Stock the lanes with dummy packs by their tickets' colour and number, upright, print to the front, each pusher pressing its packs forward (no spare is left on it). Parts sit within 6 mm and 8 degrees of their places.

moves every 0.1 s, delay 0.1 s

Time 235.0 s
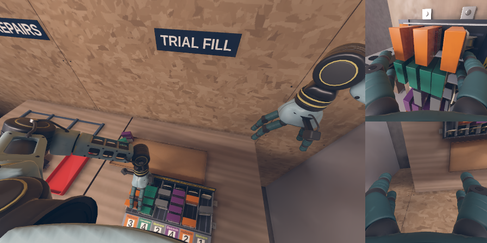C549 R573585309500600500405500530112t519434631i519566631m481566631r481434631e619543248 L456670290491592462520539590112t519567630i519434631m481434631r481566631e402573299 E517549

L501491501t500499501
L506483506
L513479508
L527480505
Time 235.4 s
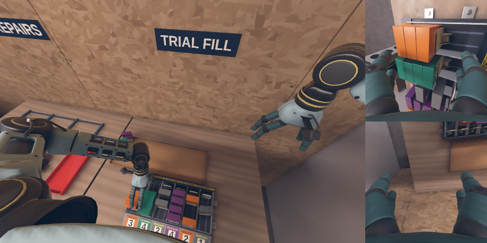C549 R574585309500600500405500530112t519434631i519566631m481566631r481434631e619543248 L457667291491592462520539590112t519566631i519434631m481434631r481566631e401572299 E517549

L541485499
L553492493e537512524
L559497490
L557501489
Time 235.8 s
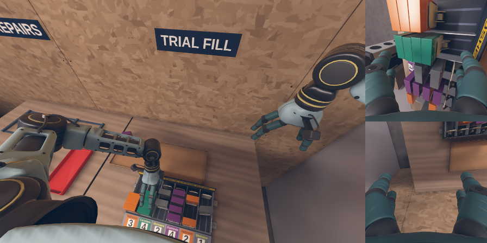C549 R574585309500600500405500530112t519434631i519566631m481566631r481434631e619543248 L471662291491592462520539590112t519566632i519434631m481434631r481566631e408574304 E517549

L551505489
L536512491
L522517493
L508519494
